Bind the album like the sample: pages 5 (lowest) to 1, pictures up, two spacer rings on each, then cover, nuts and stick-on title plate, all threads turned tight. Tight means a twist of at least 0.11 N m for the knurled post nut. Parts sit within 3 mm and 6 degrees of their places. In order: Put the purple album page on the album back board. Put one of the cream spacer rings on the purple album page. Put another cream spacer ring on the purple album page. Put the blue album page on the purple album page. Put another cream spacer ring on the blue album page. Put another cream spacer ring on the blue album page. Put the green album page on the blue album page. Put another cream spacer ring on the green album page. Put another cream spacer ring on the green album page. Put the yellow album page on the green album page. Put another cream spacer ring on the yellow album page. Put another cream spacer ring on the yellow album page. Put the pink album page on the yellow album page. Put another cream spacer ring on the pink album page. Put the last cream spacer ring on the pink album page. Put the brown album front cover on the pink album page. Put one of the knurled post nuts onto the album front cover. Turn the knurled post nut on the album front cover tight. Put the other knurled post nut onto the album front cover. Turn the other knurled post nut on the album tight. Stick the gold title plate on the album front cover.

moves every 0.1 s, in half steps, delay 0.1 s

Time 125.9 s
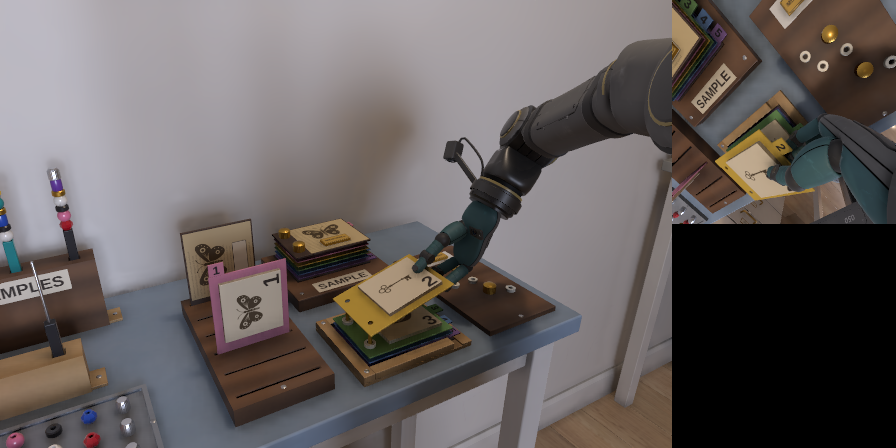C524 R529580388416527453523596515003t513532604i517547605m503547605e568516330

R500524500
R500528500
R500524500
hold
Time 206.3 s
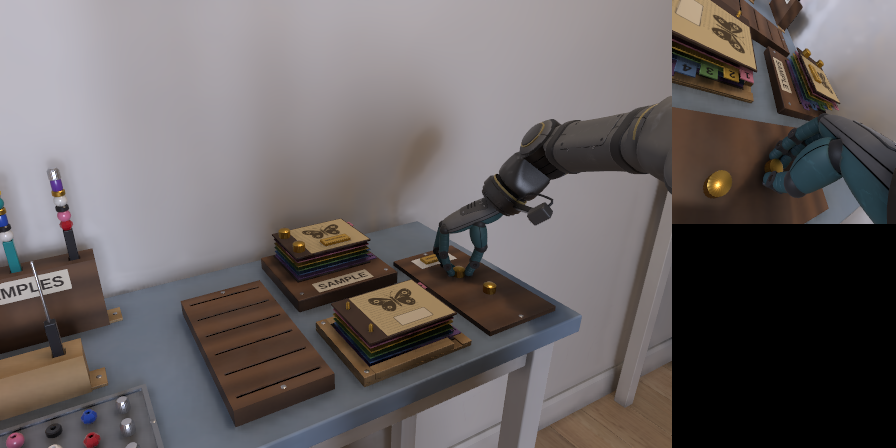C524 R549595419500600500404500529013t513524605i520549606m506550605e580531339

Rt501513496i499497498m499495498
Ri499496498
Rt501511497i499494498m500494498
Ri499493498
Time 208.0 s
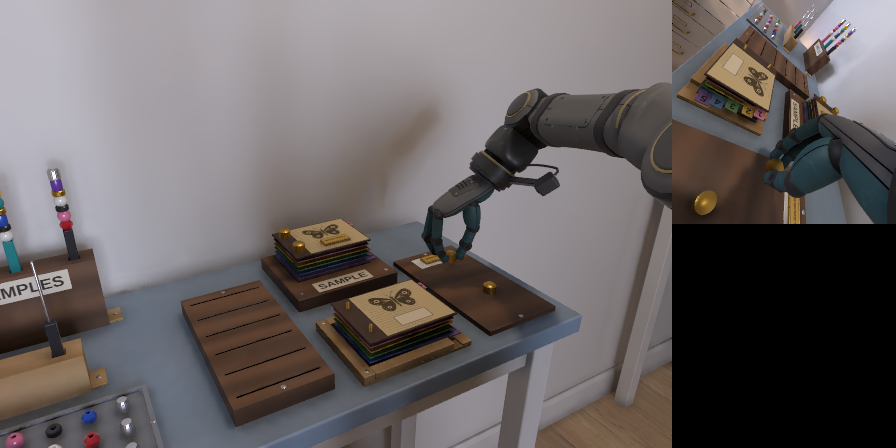C524 R542585411500600501401500483011t513526604i520549605m505549606e575532341

R438476434498428499500
R434480434500428500500
R431482434500430500500
R430486436500428500500
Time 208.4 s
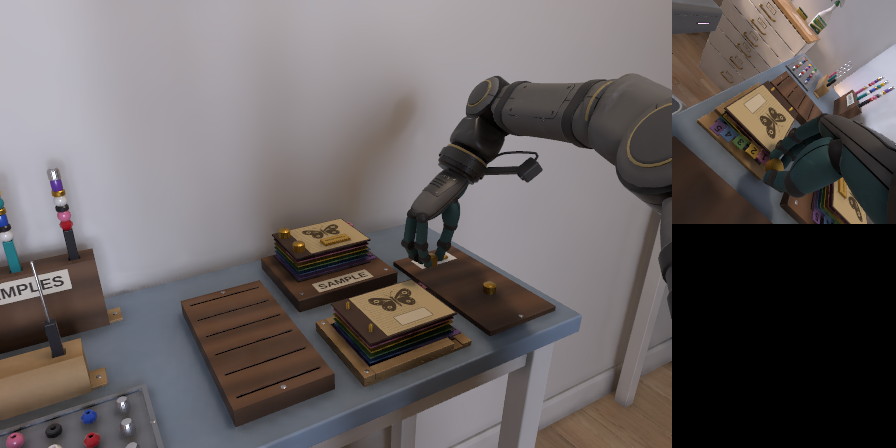C524 R532581400500600501416500445011t513526604i520549605m505549606e570530341

R427490436498428499500
R428496442498428499500
R426500448498430499500
R428506456499432502500
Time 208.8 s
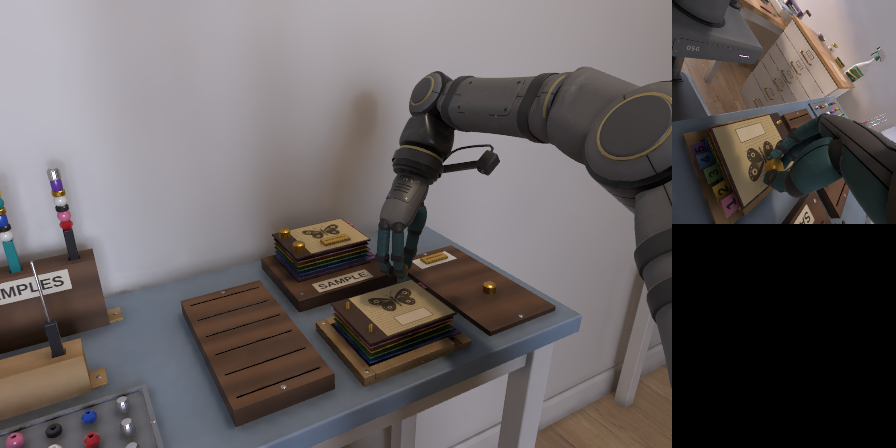C524 R520579390500600500446501416011t513526604i520549605m505549606e562529342

R430508465499438502500
R437512475499452502500
R448514484500468500500
R467512492
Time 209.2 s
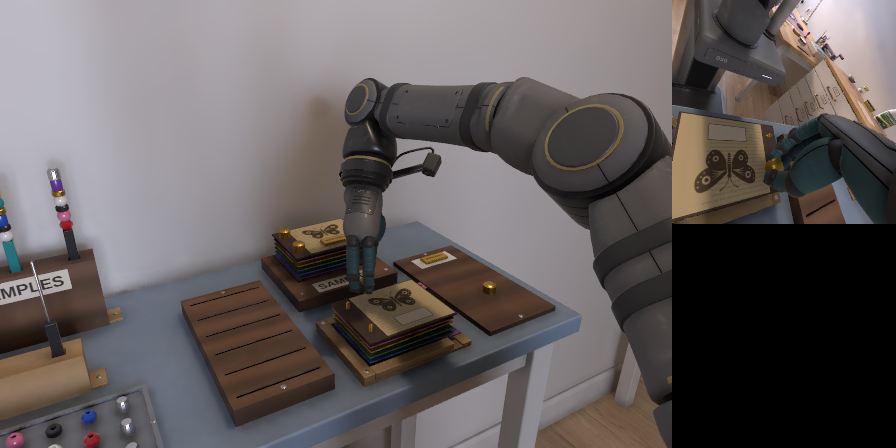C524 R509581384500600500477500403011t513526604i520549605m505549606e552533344

hold
hold
hold
R500504500
R500508500
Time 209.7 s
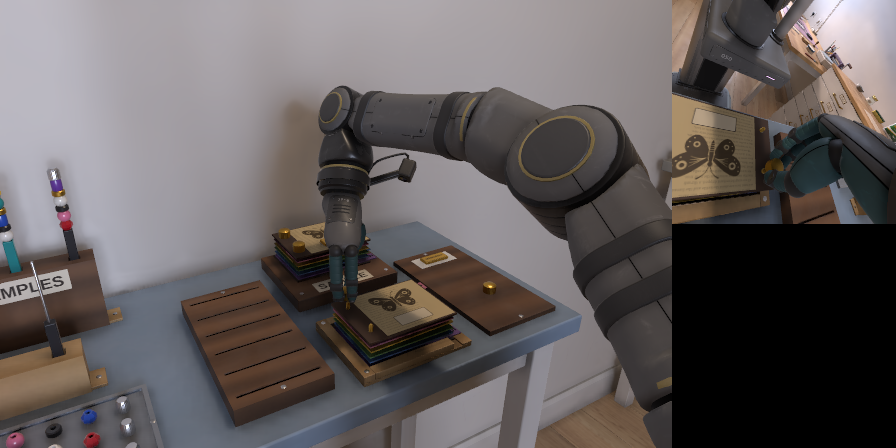C524 R506582383500600500481500402011t513526604i520549605m505549606e551534345

R500512500
R502512501
R502512501
R502510501
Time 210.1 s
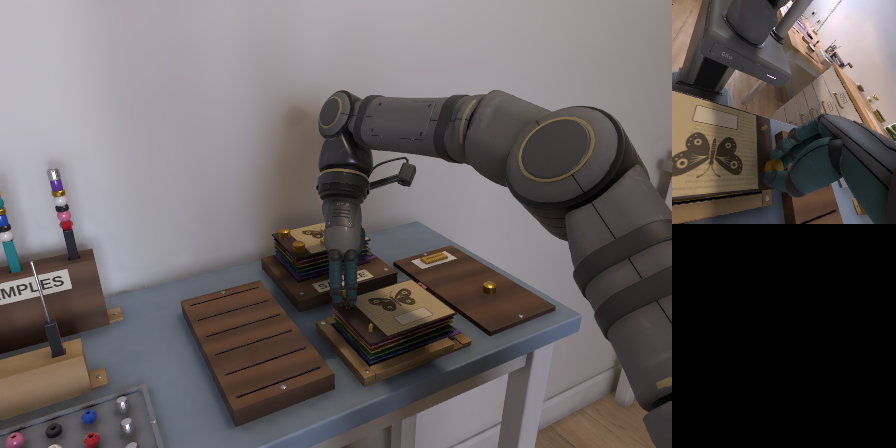C524 R506584383500600500481500402011t513526604i520549605m505549606e551534345

R500508500
hold
hold
hold
R500500500500516500500
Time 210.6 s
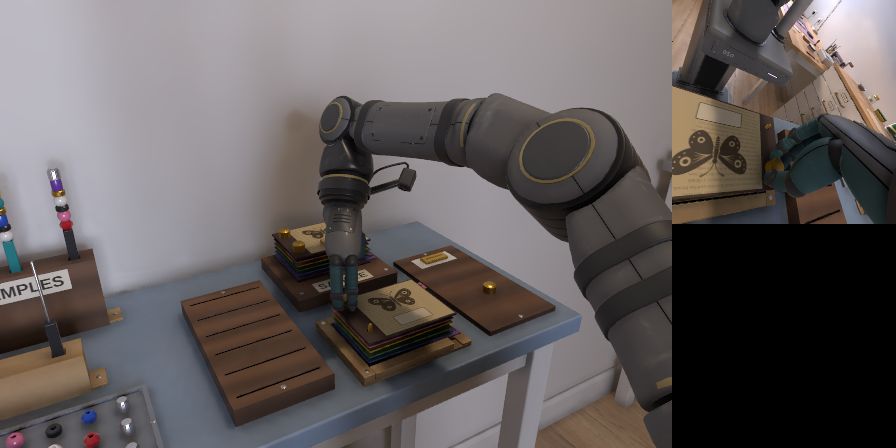C524 R506585383500600500481500402011t513526604i520549605m505549606e551534345

R500500500500536500500
R500500500500570500500
R500500500500600500500
R500500500500622500500e583430448
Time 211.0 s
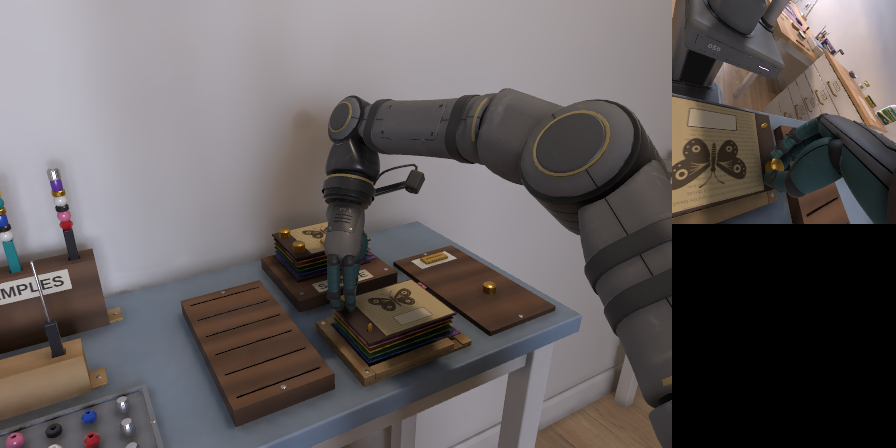C524 R506585383500600500459500409011t513526604i520549605m505549606e558529342

R500500500500632500500t500508498i499497499m500496498
R500500500499632502500t500509498
R500500500499632502500t501510497m500495498
R500500500499632502500t501512497m499494498
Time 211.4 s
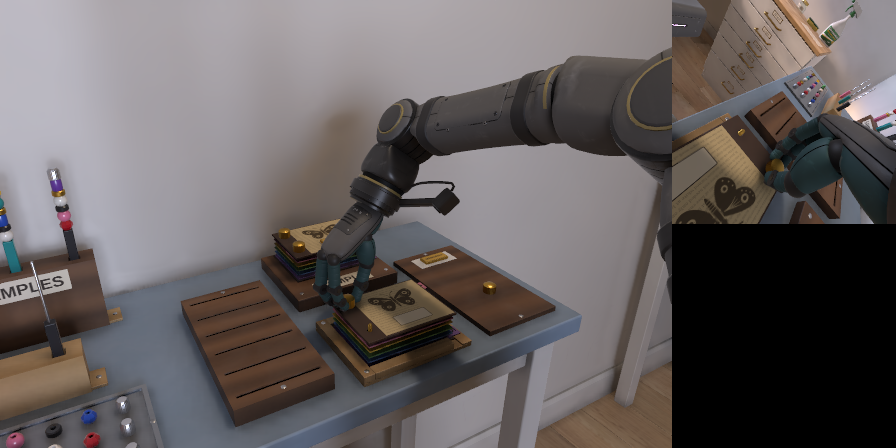C524 R506585383500600500408500461011t512525604i520548605m506550605e568516330

R502500501500634500500t502512496i500496499m499494497
R502500501500634500500
R502500501501630498500m500493497
R502500501501618498500t502511497i499496499
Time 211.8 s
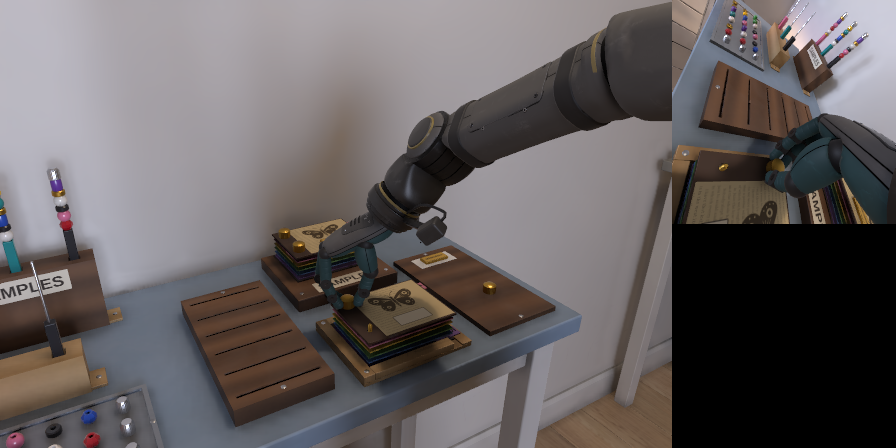C524 R506585383500600499406500535010t512526604i520548605m505550605e563504313

R500500500503602499500
R500500500503588499500
R500500500502582501500
R500500500500578500500
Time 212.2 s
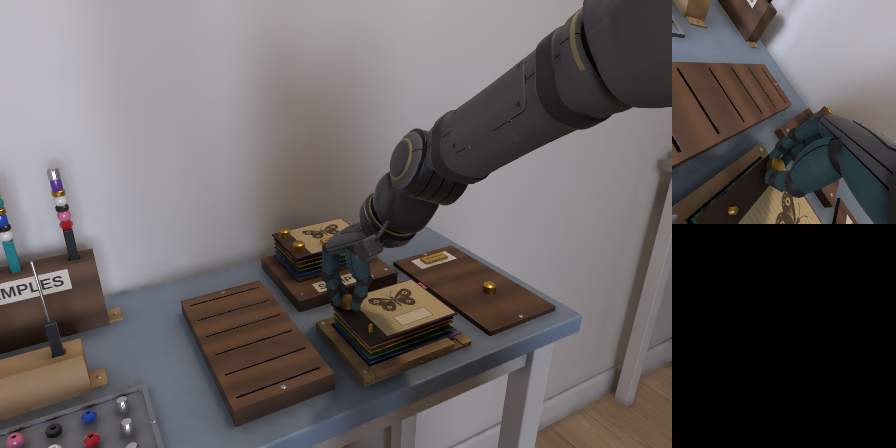C524 R506585383500600500442500582010t513527604i520549606m506550606e554500302

R500500500500576500500e466498482
R500500500499580497500
R500500500501596498500
R499500502502614497500
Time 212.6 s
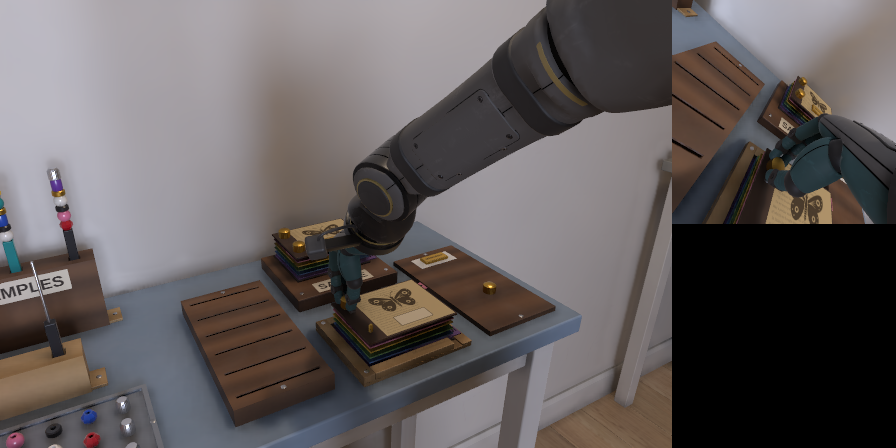C524 R506585383499600499490501600010t512527604i520550606m506551606e549500301

R501500503502626497500t502509498i498494498
R501498503502632497500
R500498500501632496500
R500498500499634497500
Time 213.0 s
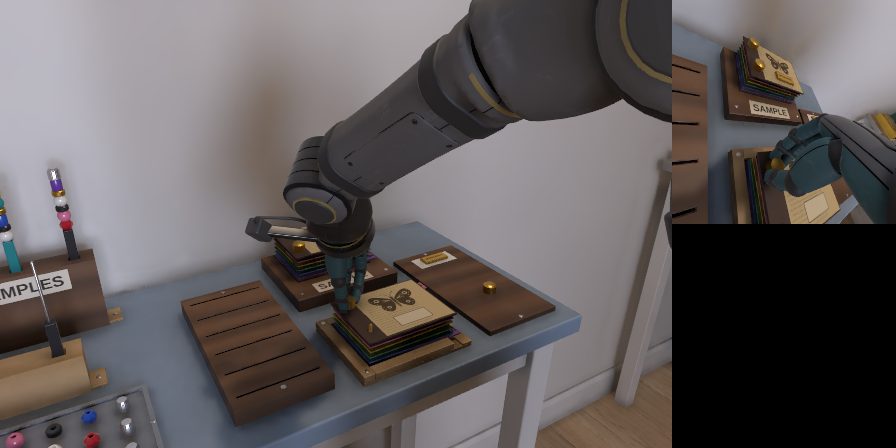C524 R506585384498600500551501586011t513526605i520549606m506550606e540504308

R498500499499632497500
R498500499501632498500
R500500500501632498500
R500500500500626500500t501507498i500497499m499496498
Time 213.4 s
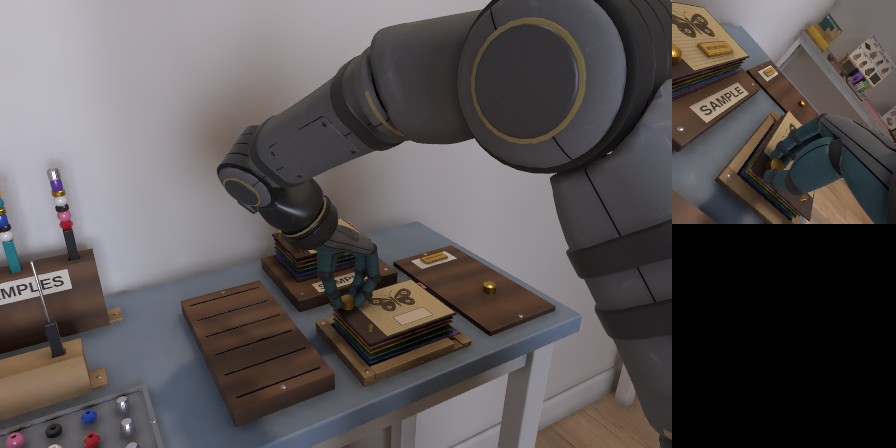C524 R506585383500600500596500526011t513526605i520549605m506550606e529514319

R500500500498608499500t500502500i500499500m500499500
R500500500498580499500t500499500i500501500m500501500
R500500500498546499500t500498500i499502500m500501500
Rt500498500i499502500m500502500
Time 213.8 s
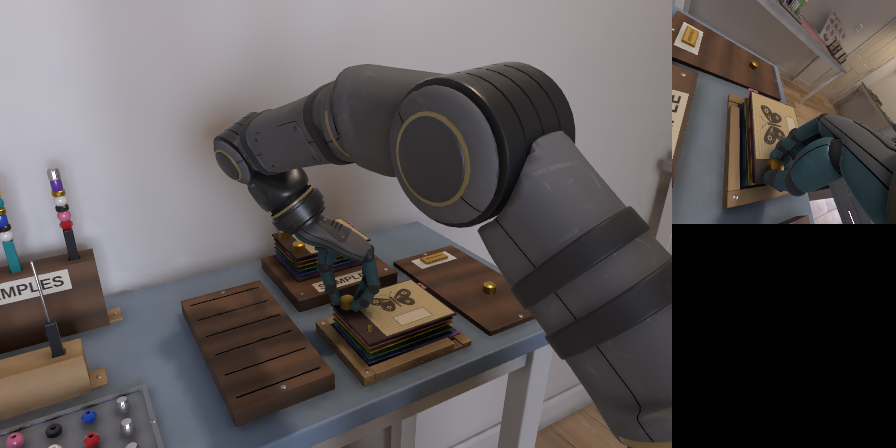C524 R506585383500600500595500468013t513525605i520550606m506551606e525524327

Rt500497500i500503500m500502500
Rt500494499i500508499m500507499
Rt500497499m500506499
Rt500498500i500505500
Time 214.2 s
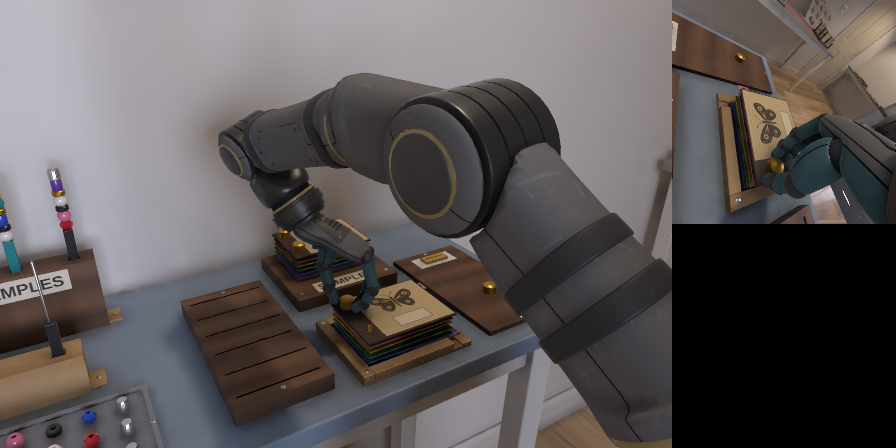C524 R506586383500600500593500463022t513521604i519556605m506556605e525524328

Ri501501500m500501500
R502498501500490500500
R502500501500474500500
R502500501500442500500t500501500
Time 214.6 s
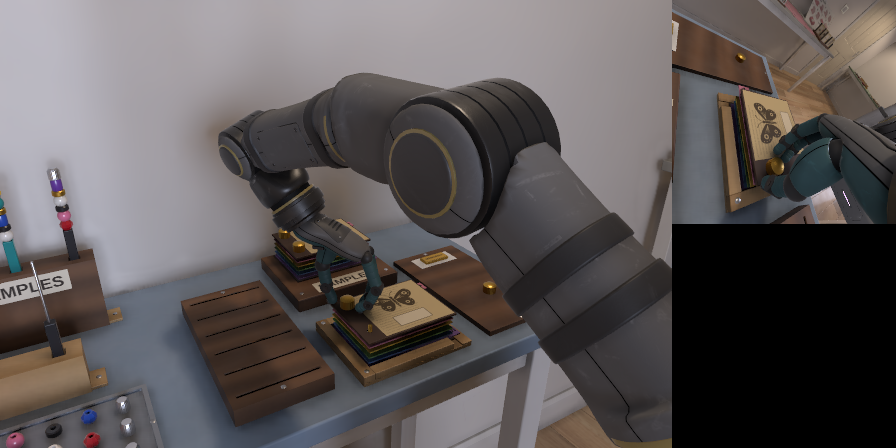C524 R506586383500600500594500465026t513520605i520558605m506558605e525524327

R499500502502408501500e525442452
R500498500500382500500
R500498500500370500500
R500498500500368500500
